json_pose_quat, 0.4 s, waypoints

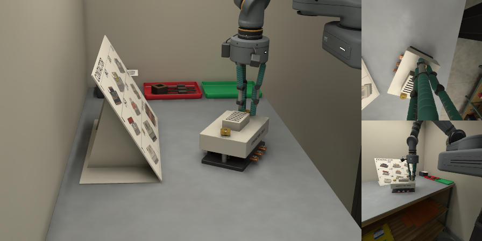R 423 138 951, 0 0 -100, -76 -65 0, 23. Base. Camera 722 1446 1427, -9 -93 -36, -100 9 1
{"arm": {"position": [0.423, 0.138, 0.951], "rotation": [0.002, -0.908, 0.419, 0.002], "gripper": 0.023}, "base": [0.000, 0.000, 0.000]}

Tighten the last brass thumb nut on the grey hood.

{"arm": {"position": [0.422, 0.138, 0.953], "rotation": [0.002, -0.824, 0.567, 0.001], "gripper": 0.014}}
